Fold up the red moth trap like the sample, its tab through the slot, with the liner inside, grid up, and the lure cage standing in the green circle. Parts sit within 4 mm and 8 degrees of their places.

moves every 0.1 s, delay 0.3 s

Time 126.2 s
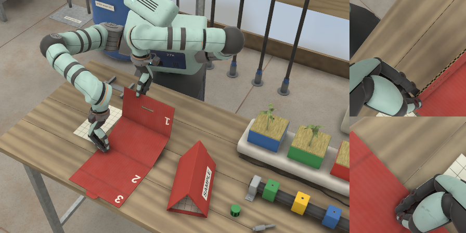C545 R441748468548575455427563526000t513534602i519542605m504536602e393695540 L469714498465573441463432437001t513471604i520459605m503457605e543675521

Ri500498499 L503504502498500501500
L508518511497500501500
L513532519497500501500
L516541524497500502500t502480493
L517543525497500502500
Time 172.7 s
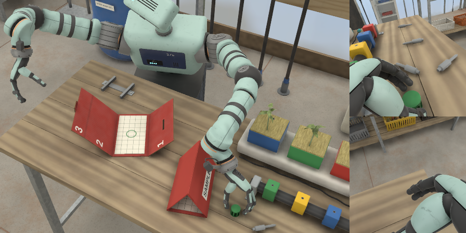C545 R384705491558571460419554478079t512494604i518586605m503586605e365691583 L543745409482584449406500533039t513485604i518434605m503433605e560704508

Lt500498500i500502500m500503500
Lt500492500i500508500m500508500
Lt500497500i500503500m500503500
Lt500495500i500502500
Lt500500501i500501500m500502500
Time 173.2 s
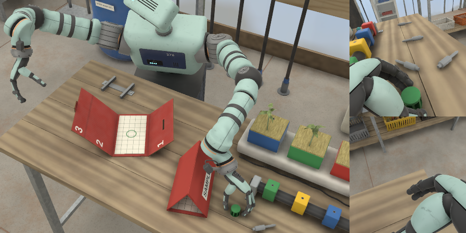C545 R384705491558571460419554478079t512494604i518586605m503586605e365691583 L543747409482584449406500533038t513486604i518436605m503435605e560705508

Lt500497500i500504500m500505500
Lt500496500i500504500
Lt500495500i500504500m500505500
Li500501500m500501500
Lt500493498i500503499m500502499
Lt501491498i500504499
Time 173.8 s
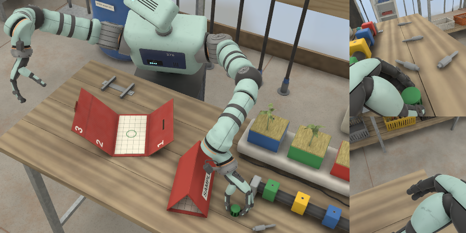C545 R384705491558571460419554478079t512494604i518586605m503586605e365691583 L543747409482584449406500533026t513480605i518442605m503442605e560705508

Lm500503499
L501497502t500491498i500506499m500505499
L501491502
L500483502
L500475502
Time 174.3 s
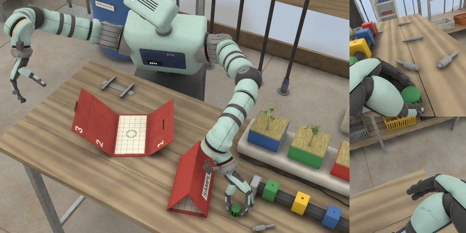C545 R384705491558571460419554478079t512494604i518586605m503586605e365691583 L543747409482584449406500533023t513478604i518444605m503442605e560705507

L501470501
L501472501
L500479502
L501489502
L501496502
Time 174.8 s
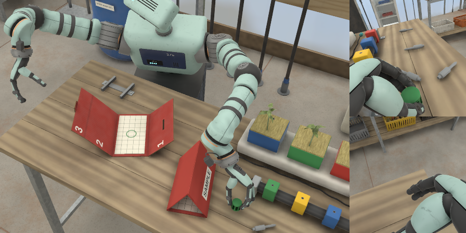C545 R384705491558571460419554478079t512494604i518586605m503586605e365691583 L543736408482584449406500533022t513478605i518444605m503443606e558700509

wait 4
L501498502
hold
hold
L500485509500501500500
L498471516500502500500
L494463522500503500500
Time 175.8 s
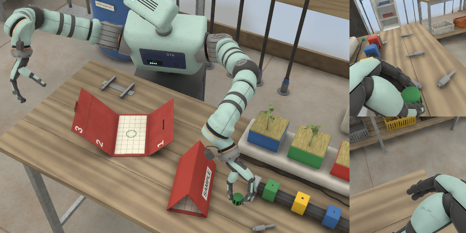C545 R384705491558571460419554478079t512494604i518586605m503586605e365691583 L543732409482584449406500533022t513478605i518444605m503443606e558699509

L490462526500504500500
L488469528500505500500
L485478529500505500500
L478485531501506500500
L470489533501508500500
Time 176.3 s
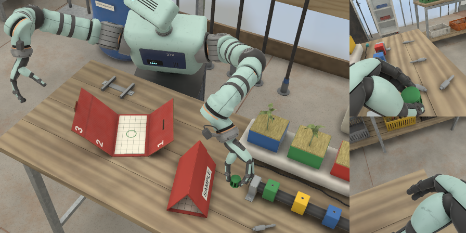C545 R384705491558571460419554478079t512494604i518586605m503586605e365691583 L539716419479584449407500538022t513478605i518444605m503443606e565687516

L464492536501509500500
L459493539501510500500
L458495540500511501500
L458497539500511501500
L460499539501510500500
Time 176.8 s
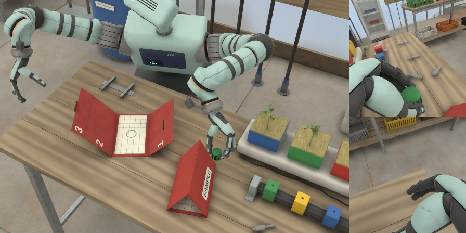C545 R384705491558571460419554478079t512494604i518586605m503586605e365691583 L526710434474584452413501549022t513478605i518444605m503443606e569681521

L461501540501510500500
L460503543501510500500e488491503
L460506545501510501500
L460509545501510501500
L461511543501510500500
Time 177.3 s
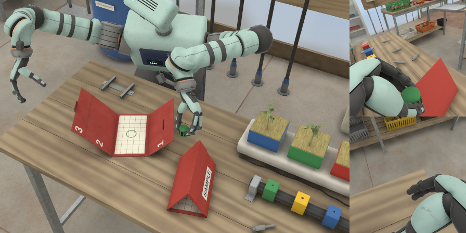C545 R384705491558571460419554478079t512494604i518586605m503586605e365691583 L503709456465584458424501565022t513478605i518444605m503443606e567676525

L462513539501510500500t499491498m501505498
L464515534501510500500
L468516527501508500500
L472517519501507501500
L476524511500506501500
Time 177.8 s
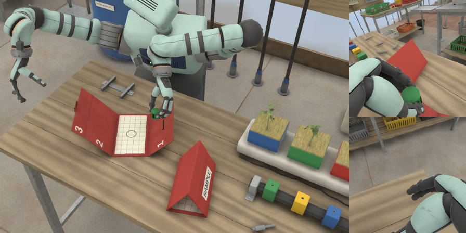C545 R384705491558571460419554478079t512494604i518586605m503586605e365691583 L479716481458584466438501578022t513478605i518444605m503443605e555672525

L478532504500505500500
L481535501500504500500
L485534499500503501500
L492522499
L498508500t501490498
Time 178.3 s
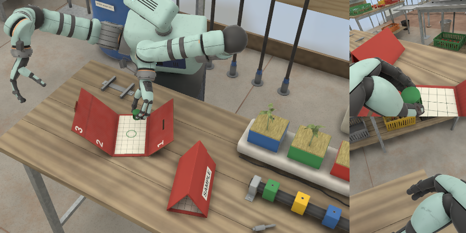C545 R384705491558571460419554478079t512494604i518586605m503586605e365691583 L465728487455584471447501585022t512478605i518445605m504443605e545676521

L501501501
hold
hold
hold
hold
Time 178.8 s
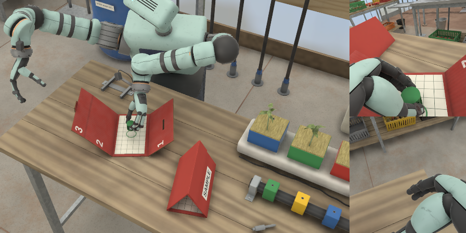C545 R384705491558571460419554478079t512494604i518586605m503586605e365691583 L461739487453584472449500586022t513478605i518445605m504443605e540681517

hold
L501498500
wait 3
L501503501
L501508501
L501510501
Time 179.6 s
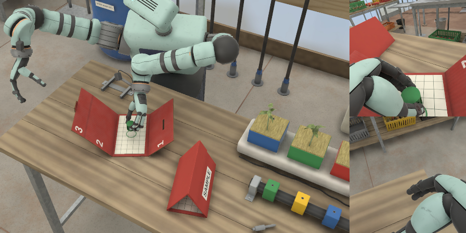C545 R384705491558571460419554478079t512494604i518586605m503586605e365691583 L461739487453584472449500586022t513478605i518445605m504443605e540681517

L501510502
L501508501
L501505501
L501503501
L501501501t501492498i499503499m500504499
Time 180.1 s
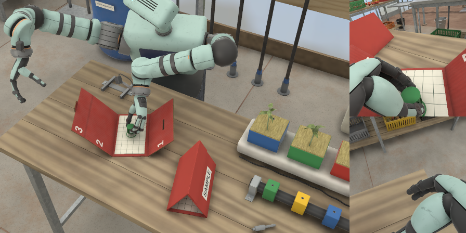C545 R384705491558571460419554478079t512494604i518586605m503586605e365691583 L460743487453584472449500586022t513478605i518445605m504443605e539683516

Lt500497500i500501500m500501500
Lt500501500i500499500m500499500
Lt500501500i500499500m500499500
Lt500502500i500498500m500498500
Lt500502500i500498500m500497500
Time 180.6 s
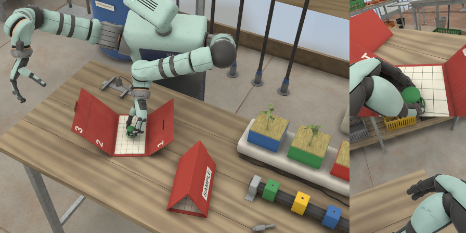C545 R384705491558571460419554478079t512494604i518586605m503586605e365691583 L460745487453584472449500586023t513479605i518444605m504442606e538684515

Lt500506500i500494500m500494500
Lt500510500i500490500m500490500
Li500491500m500493500
Lt500505500
hold
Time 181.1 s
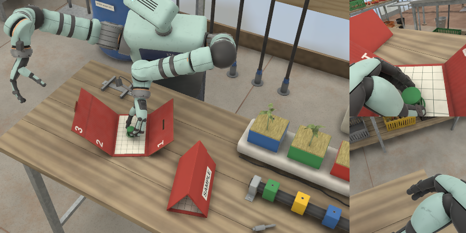C545 R384705491558571460419554478079t512494604i518586605m503586605e365691583 L460745487453584472449500586030t513482605i518441605m503438606e538684515

hold
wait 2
L501501501
L501503501
L501503501
L501502501
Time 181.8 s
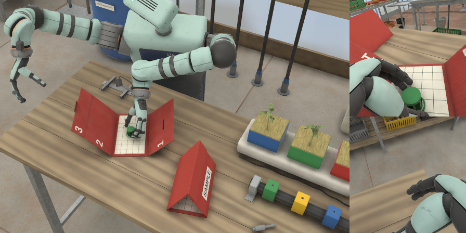C545 R384705491558571460419554478079t512494604i518586605m503586605e365691583 L460745487453584472449500586046t513490605i518432605m503432606e538684515

hold
L502501500
Lm499500500
L503501500
L503501501
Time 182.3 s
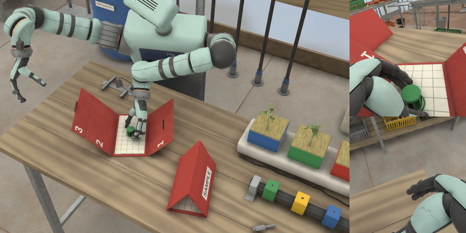C545 R384705491558571460419554478079t512494604i518586605m503586605e365691583 L460747487453584471449501586046t513490605i518432605m504431605e538685515

L503501501501500500500m498498501
hold
hold
hold
Lm498498501
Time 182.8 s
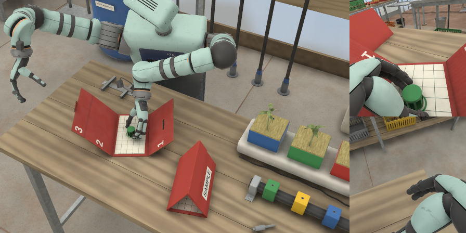C545 R384705491558571460419554478079t512494604i518586605m503586605e365691583 L461747487453584472449501586046t513490605i518432605m504432605e539685515

hold
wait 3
Lm498497502
hold
hold
hold
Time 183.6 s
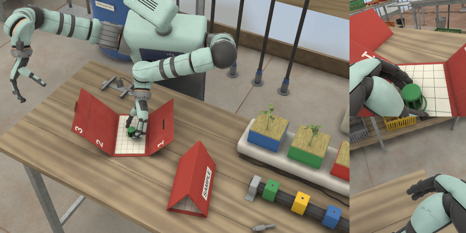C545 R384705491558571460419554478079t512494604i518586605m503586605e365691583 L461747487453584472449501586046t513490605i518432605m503432605e539685515

L502502500
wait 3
Lm499497501
hold
hold
L501499500
L501497499m499497500
L501496498
L501496497
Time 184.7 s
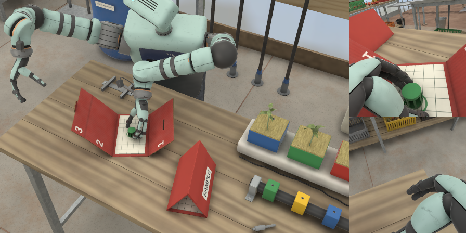C545 R384705491558571460419554478079t512494604i518586605m503586605e365691583 L461746487454584472449501586046t513490605i518432605m503431606e539684515

L501497499500501500500m500502500
Lm501503500
hold
hold
hold
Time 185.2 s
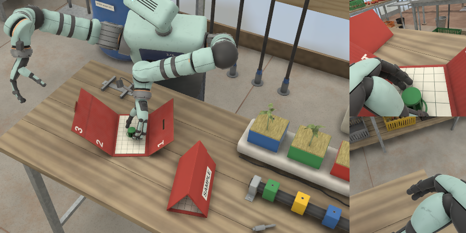C545 R384705491558571460419554478079t512494604i518586605m503586605e365691583 L461745486453584473450500586047t513490605i518432605m503430606e539684515

hold
L500498500t500496500i500505500m500505500
L500498500500499501500t500494500i500507500m500508500
Lt500489500i500512500m500512500
Lt500488500i500505500m500506500
Lt500495500i500506500m500506500
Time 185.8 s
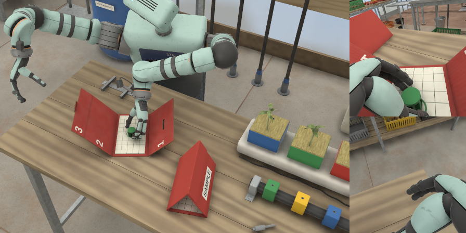C545 R384705491558571460419554478079t512494604i518586605m503586605e365691583 L461745486453584472449500586040t513488605i518436605m504435606e539684515

Lt500497500i500502500m500501500
Lt500496498i500503499m500503498
Lt501491497i500505498m500504498
hold
Lm500504499
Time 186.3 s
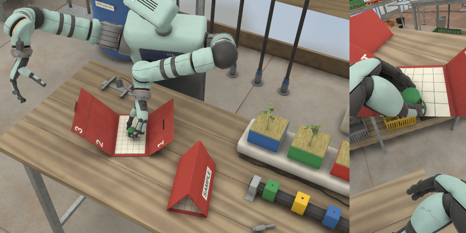C545 R384705491558571460419554478079t512494604i518586605m503586605e365691583 L461745486453584472449500586024t513479605i518444605m504442606e539684515

L501497501t500495499i500502500
L501496501
L501496502t499495499
L500497503
L500498504
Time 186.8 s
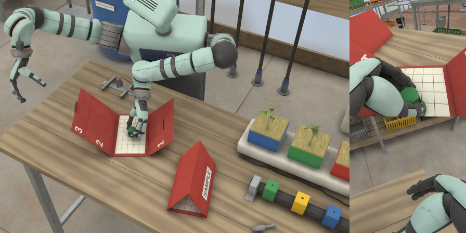C545 R384705491558571460419554478079t512494604i518586605m503586605e365691583 L461745486453584472449500586022t513478604i518445605m503443605e539684515

L500500504
L501501502
L502501501t500496499m500503499
Lt500499500i500501500m500501500
L501499501t500501500i500499500m500499500
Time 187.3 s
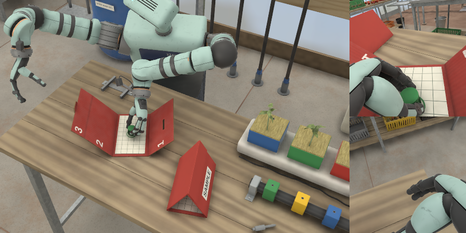C545 R384705491558571460419554478079t512494604i518586605m503586605e365691583 L461745487453584472449500586022t513478604i518445605m503443605e539684515

Lt500501500i500498500m500498500
Lt500502500i500497500m500498500
Lt500502500i500497500m500497500
Lt500505500i500494500m500495500
Lt500505500i500494500m500495500
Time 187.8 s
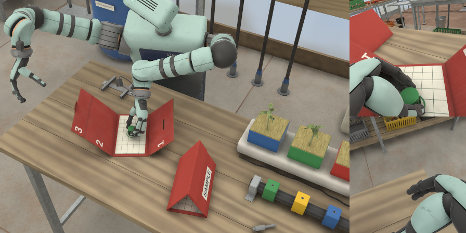C545 R384705491558571460419554478079t512494604i518586605m503586605e365691583 L461745487453584472449500586026t513480604i518443605m503441605e539684515

hold
Li500497500
Lt500502500i500498500m500499500
L501494501t500505500i499495500m500496500
L501488501
L501479501
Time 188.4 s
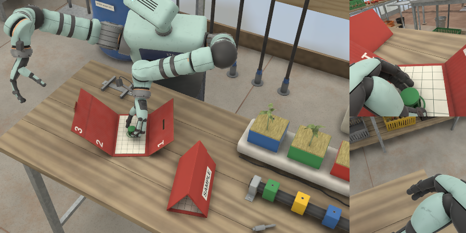C545 R384705491558571460419554478079t512494604i518586605m503586605e365691583 L461745487453584472449500586037t513485604i518436605m503435605e539684515

L501472500i500499500
L502470501
L501471501
L501481501
hold
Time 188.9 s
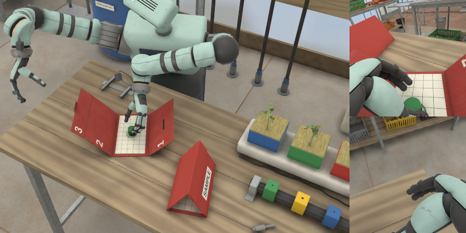C545 R384705491558571460419554478079t512494604i518586605m503586605e365691583 L461736487453584472449500586046t512490604i517432605m503431605e541679518

hold
hold
hold
R501493501 L502483500t500496500i500503500m500503500
R501489501 L504467500500501501500t500494500i500505500m500505500
R502486502 L507457500501502502500i500505500m500505500
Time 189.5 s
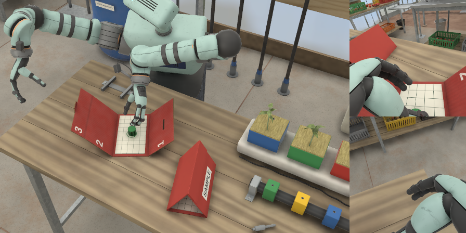C545 R384705491558571460419554478079t512494604i518586605m503586605e365691583 L461730487453584472449500586046t512490604i518432605m503431605e542677519

R502486502 L509454499501502503500t500496500i500505500m500505500
R501486501500500499500 L510456498501502503500t500496500i500504500m500505500
R501488501 L511461497502502503500i500504500m500505500
R501491501501501499500 L512472497502503504500t500496500i500504500m500505500
R501494501501501498500 L515484496503504506500t500496500i500504500m500505500
